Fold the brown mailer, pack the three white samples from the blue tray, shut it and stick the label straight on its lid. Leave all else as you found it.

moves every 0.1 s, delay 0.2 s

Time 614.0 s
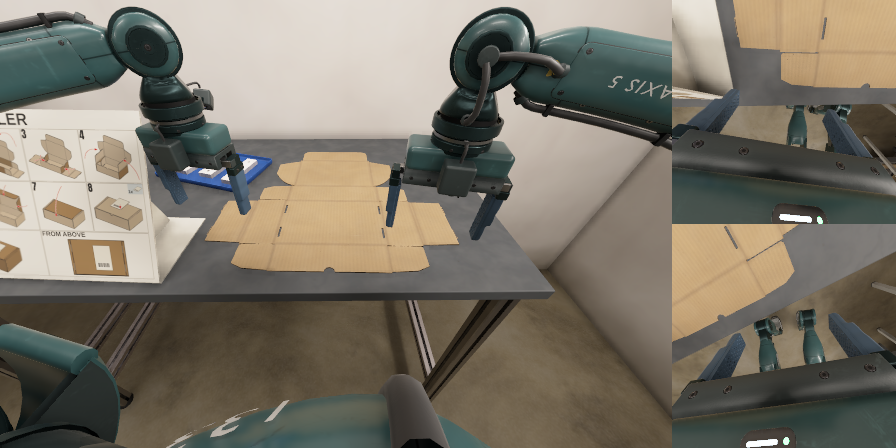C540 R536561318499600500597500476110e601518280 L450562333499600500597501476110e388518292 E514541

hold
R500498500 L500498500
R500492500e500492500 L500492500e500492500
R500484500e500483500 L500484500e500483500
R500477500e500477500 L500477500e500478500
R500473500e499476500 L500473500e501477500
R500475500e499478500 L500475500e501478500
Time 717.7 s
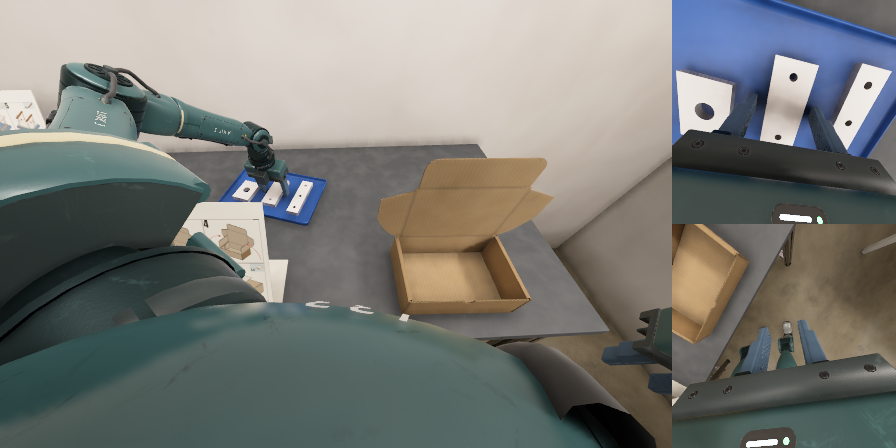C551 R593589262512598513576500436036e625522191 L452641395503599512596500472068e420541337 E539551

L500499500500500500460
L500499500500500500460
L500500500500500500460
L500500500500500500460
L500500500500500500460
L500500500500500500490
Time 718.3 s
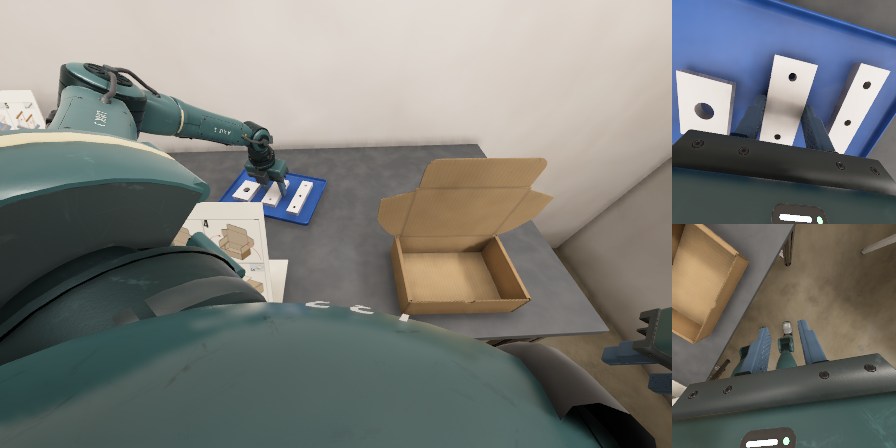C551 R593589262512598513576500436036e625522191 L452641395503599512596500472046e420541337 E539551

L500500500500500500490
L500500500500500500490
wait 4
L500485498
L499469497
L499456498
L500453497
L506451491499499500500
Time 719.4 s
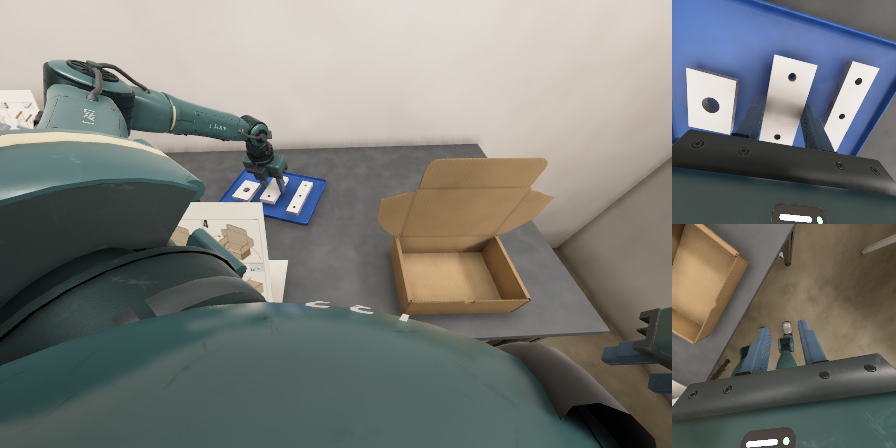C551 R593589262512598513576500436036e625522191 L452633394503599512596500472045e414538333 E539551

L512453483499498500500
L520460472500498500500
L526469464500498501500
L529475460500497501500
L531477459499497500500
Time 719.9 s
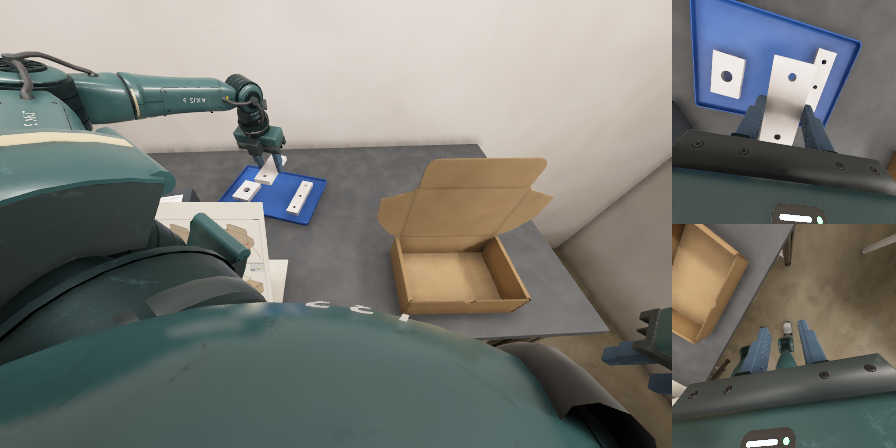C551 R593589262512598513576500436036e625522191 L458610386503599512597500475045e405536326 E539551

L531478458
L531478458499498500500
L532479457499497500500
L532479458
L532481457499498500500
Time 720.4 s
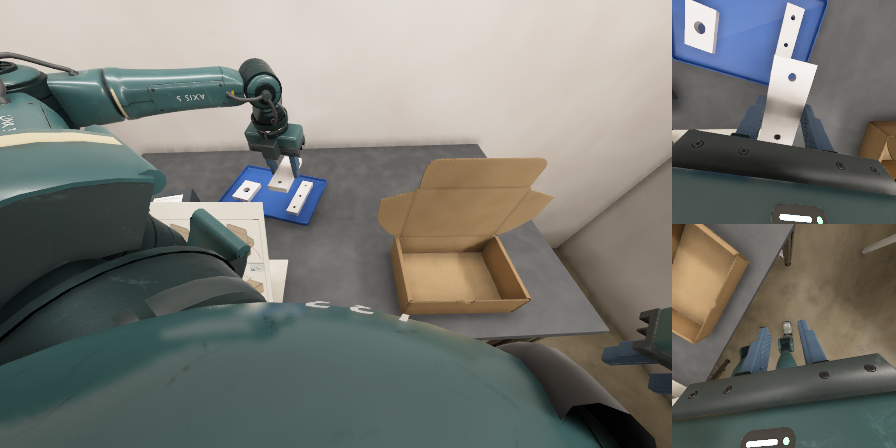C551 R593589262512598513576500436036e625522191 L472598367502599513598500479045e405536325 E539551

L532483456499498500500
L533488456499497500500e525487519
L533493456e531484521
L533500456500498500500e536485523
L534506454500498500500e545485524
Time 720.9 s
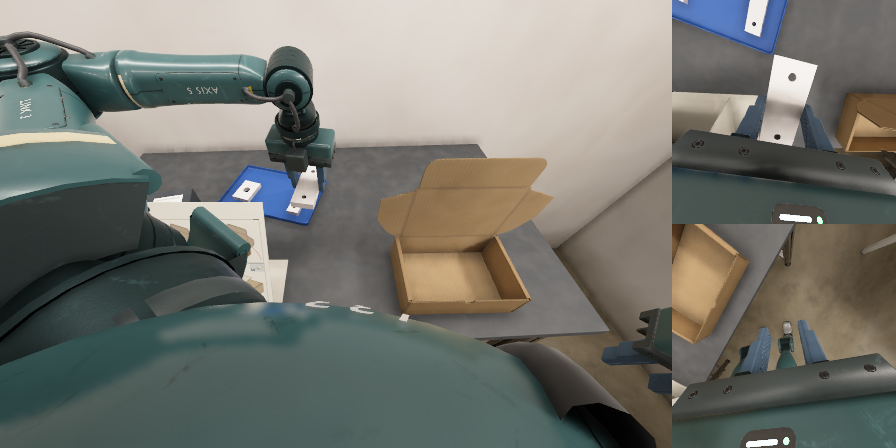C551 R593589262512598513576500436036e625522191 L489589344502599512599500484045e413532332 E539551

L534510456499497499500
L535511458499497499500
L538513463499497500500
L543514470500497500500
L550515481
